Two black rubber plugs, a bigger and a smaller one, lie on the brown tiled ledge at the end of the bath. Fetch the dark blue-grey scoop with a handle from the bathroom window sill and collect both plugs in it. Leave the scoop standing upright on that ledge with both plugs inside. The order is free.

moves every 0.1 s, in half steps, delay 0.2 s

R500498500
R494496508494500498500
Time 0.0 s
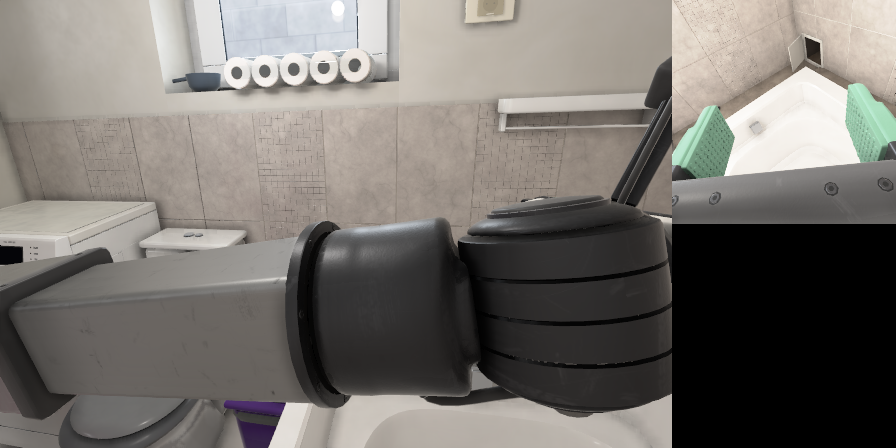C518 R557525320570514570571501429094e500524292

R484492522485498494500
R468486545471496486500
R451478568455492479500
R436474590442488473500
R424468607433484469500
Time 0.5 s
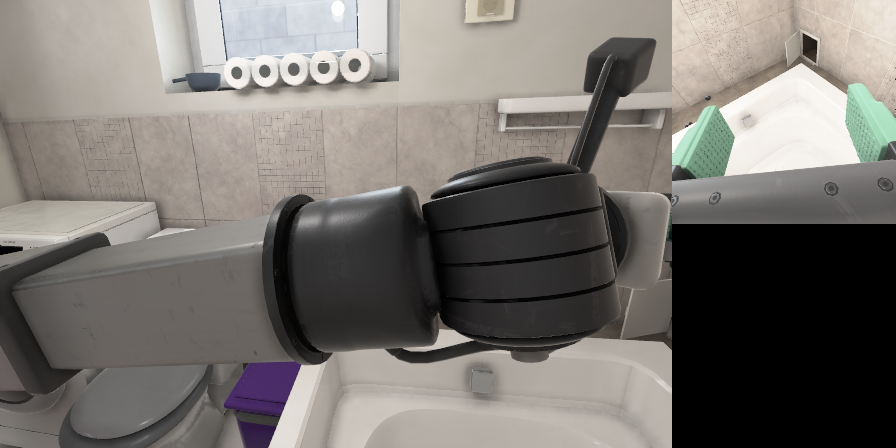C518 R551523328569520569572482433094e494520301

R417466613427480467500
R417464615427476467500
R417466613429472468500
R417466613428468470500
R417466613429464472500
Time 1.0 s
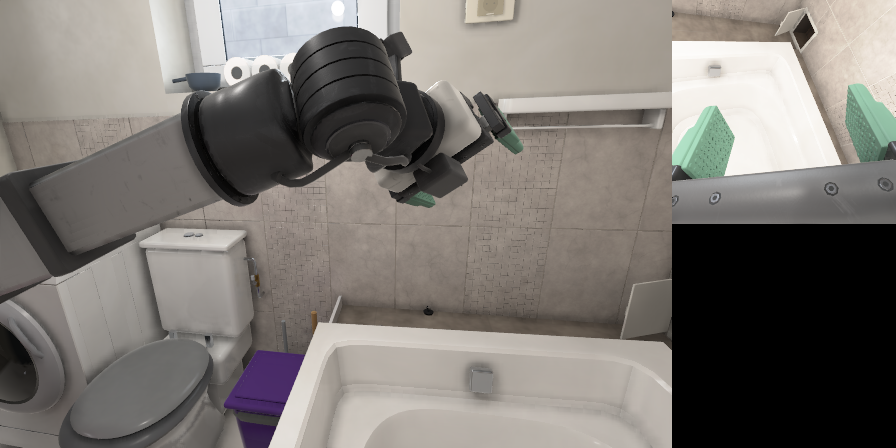C518 R533516353567540562569435468094e479507323

R417464613430462475500
R417464613432460476500
R417464615434456476500
R417464615436452477500
R417464615437448480500
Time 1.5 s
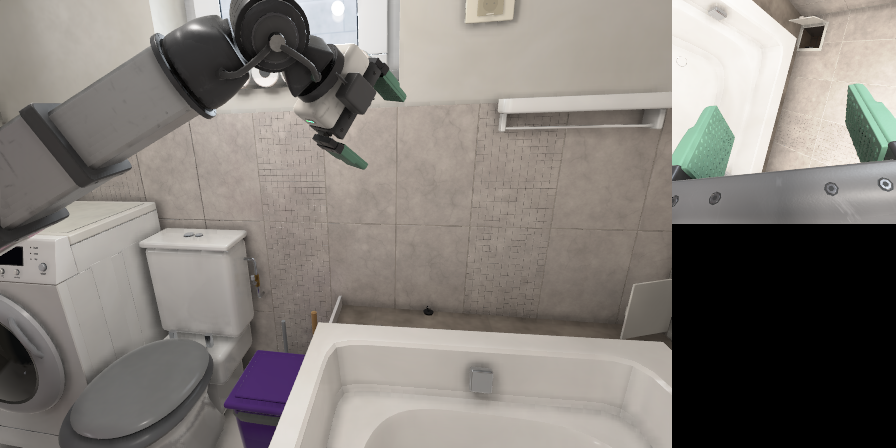C518 R510506385560563550546422542094e459488359

R415464614439446481500
R414462616442444482500
R413462617444442483500
R415462618446438484500
R415462618450436485500
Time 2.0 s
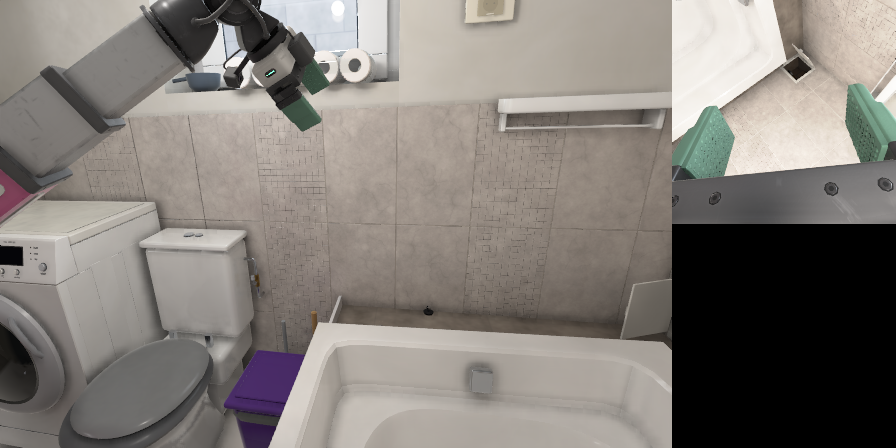C518 R488497415551577538502455589094e444474389

R415462618453436487500
R415462618455434488500
R415460618457432488496
R415460618459430489500
R415460618461430490492
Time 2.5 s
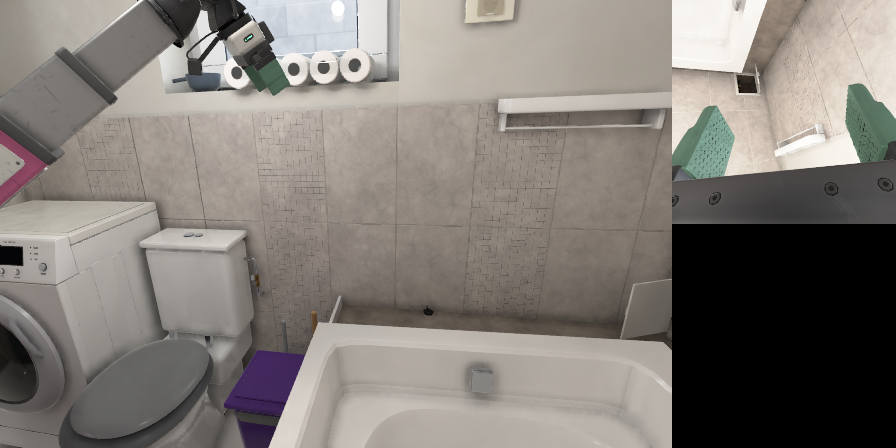C518 R468489442543585530453493588094e432465414

R414462620465428490500
R414460620467428490496
R415460618470428489500
R415458618472426488496
R414460620476426490500
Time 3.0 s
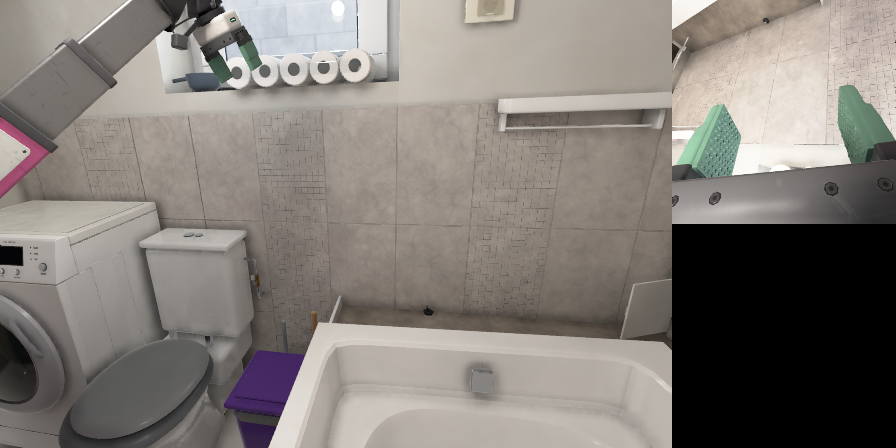C518 R446480472535590524412523541082e417453443

R416458621476426490496
R416460621479424489500
R414458620479424489496
R415460618481424490500
R416460621481426490496
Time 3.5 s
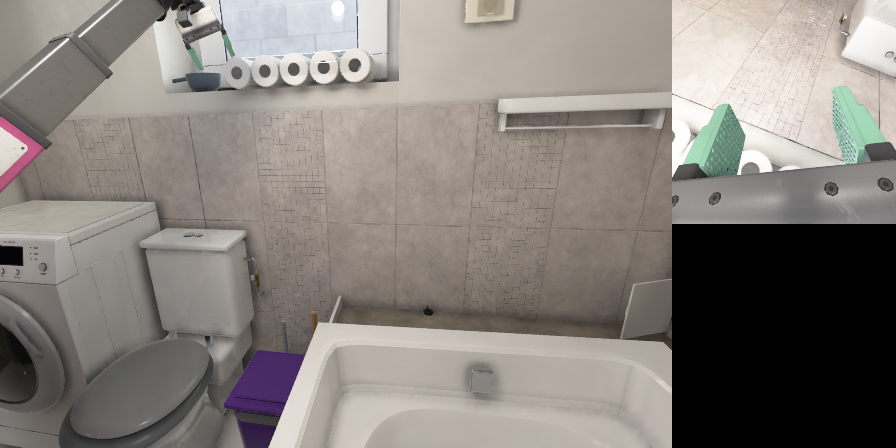C518 R424470503529592525410535474070e401442472

R420464622483428489500
R423468624485432489496
R430474624487436490500
R433480626489442491496
R440484627491446490500
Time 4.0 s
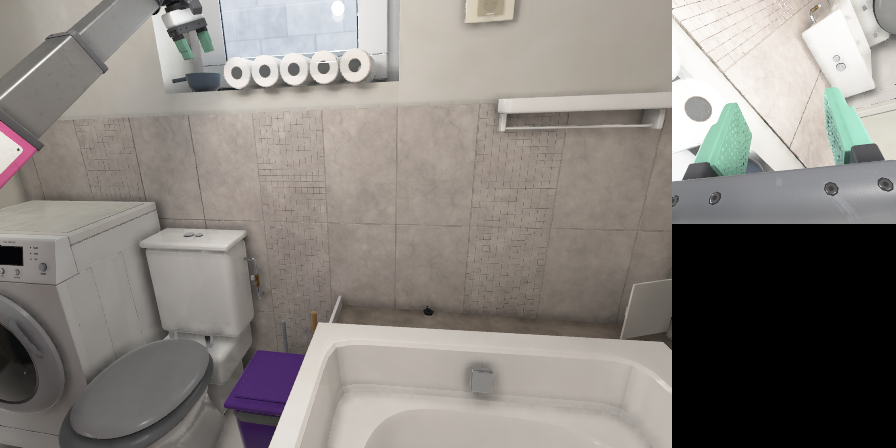C518 R403461534523594525448534422062e386432501

R444488626491452490496
R451494625492458492500
R456500625492462492496
R465502613496468494500
R472504597498476495496
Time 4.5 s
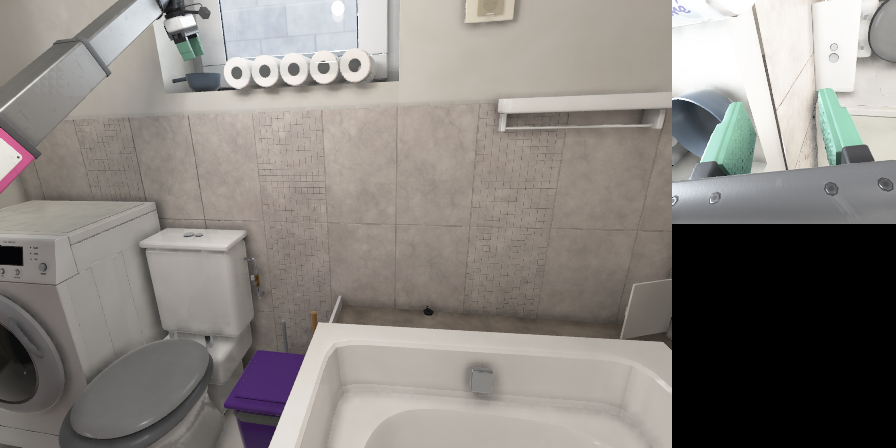C518 R388459567520595526488528405050e374428531

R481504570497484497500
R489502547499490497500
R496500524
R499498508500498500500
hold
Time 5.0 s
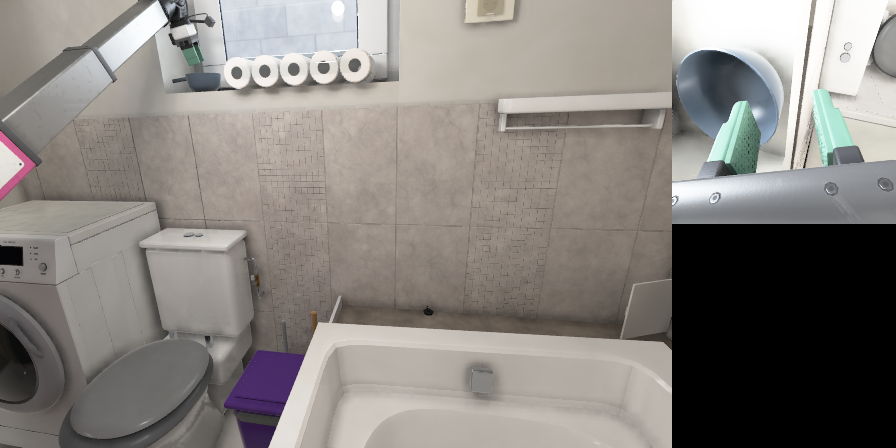C518 R382460587519595526506525403046e369428553

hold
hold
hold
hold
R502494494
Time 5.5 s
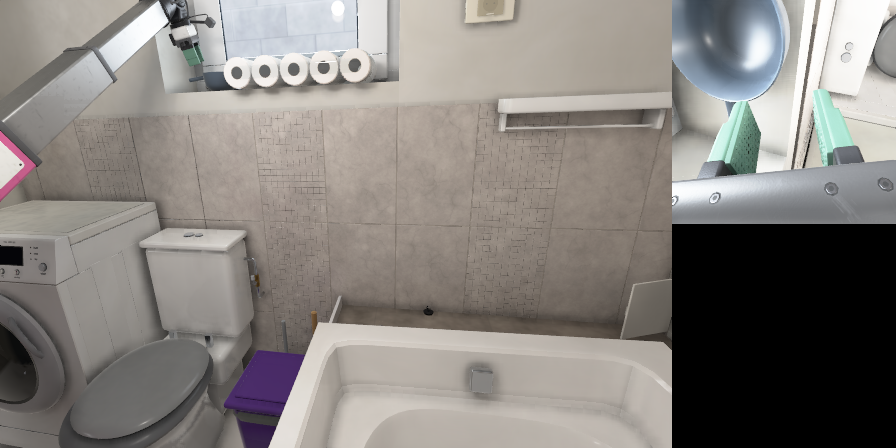C518 R382460588519595526506525403046e368428554

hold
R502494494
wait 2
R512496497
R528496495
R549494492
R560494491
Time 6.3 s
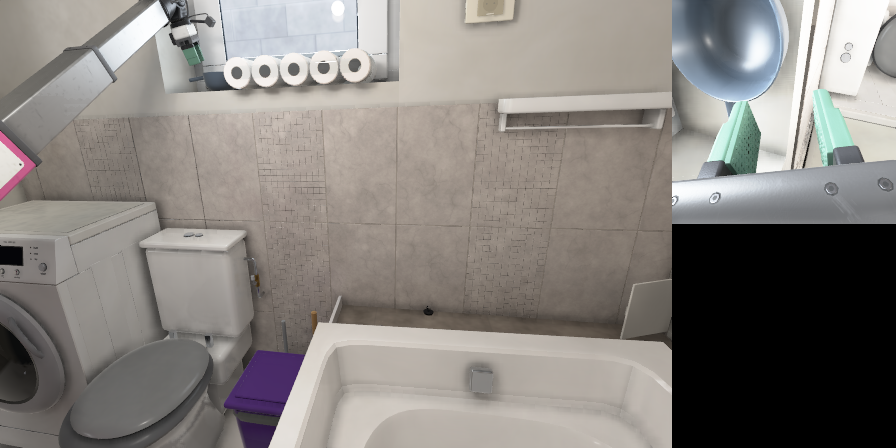C518 R383460587519595526506525403046e369428554

R562494492
R555494493
R543494492
R529494493
R515496495
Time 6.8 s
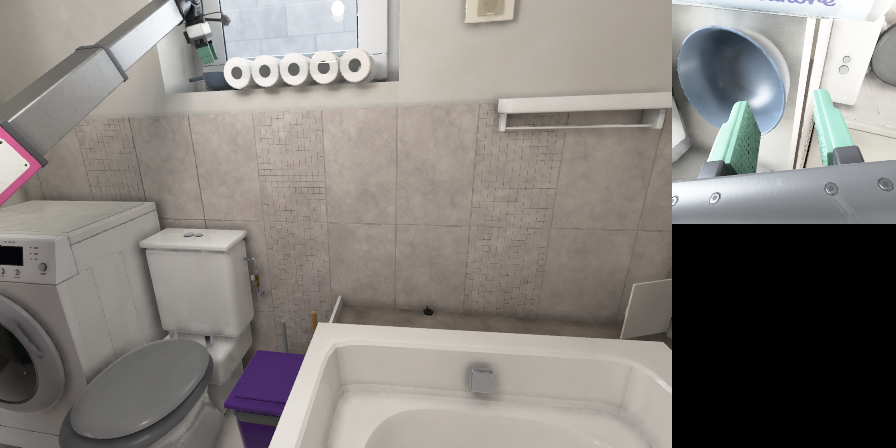C518 R397459586519595526506525403046e383427553

hold
hold
hold
R494504499
R486516503
R482532507
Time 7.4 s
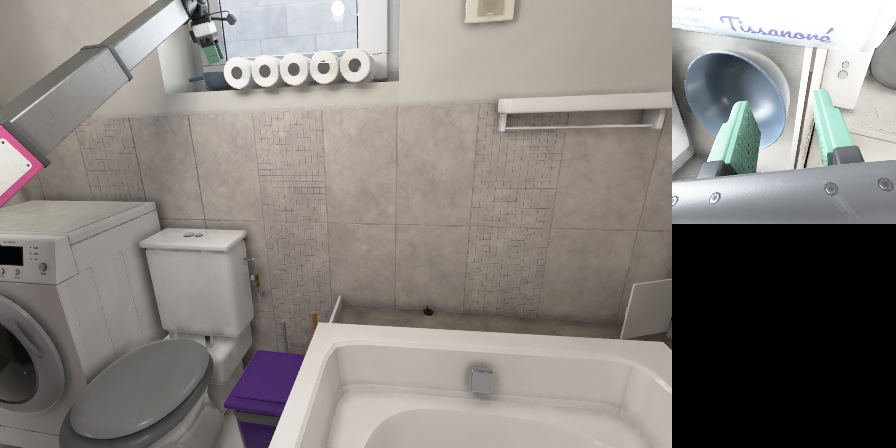C518 R400459586519595526506525403046e385427553

R486542512
R495546511
R504542510
R508534508
R507522505
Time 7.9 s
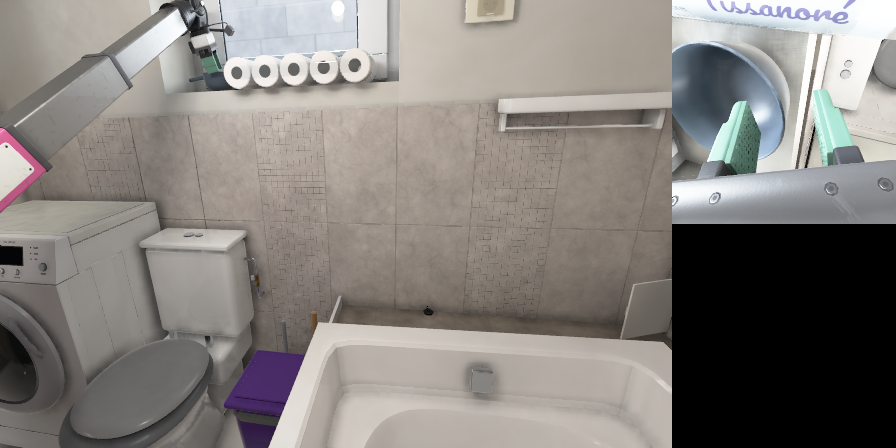C518 R397468588519595526506525403046e382435555

R503508499
R501500498
R501496498502500501460
R501496498500500500460
R502496496500500500462
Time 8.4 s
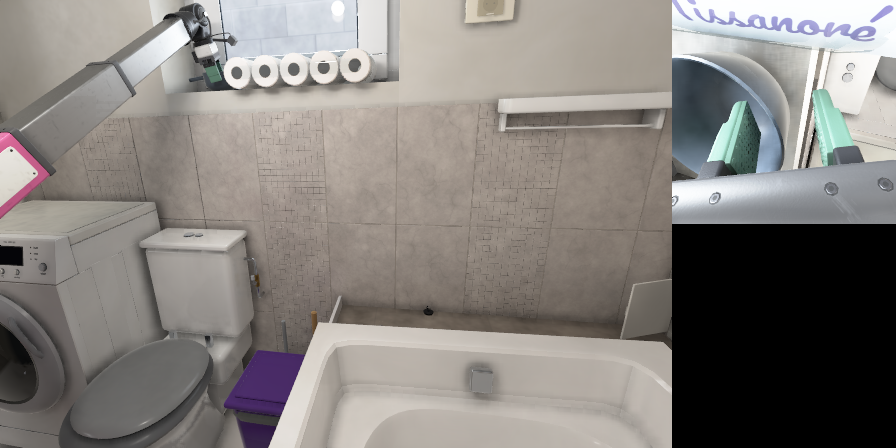C518 R398474590519595526506525403046e382441556

hold
hold
hold
R489488489
R478478480
R464466461502502501500
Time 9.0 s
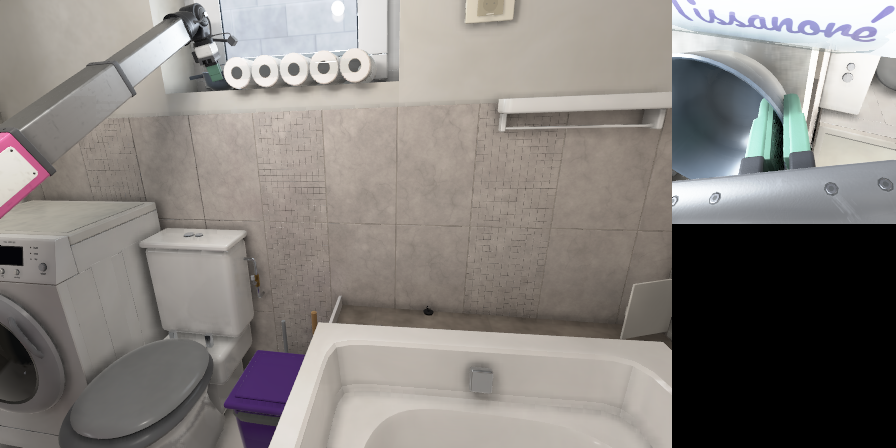C518 R398474590519595526506525403005e383441556

R459460443
R468462417
R485470398
R500474383
R505478380
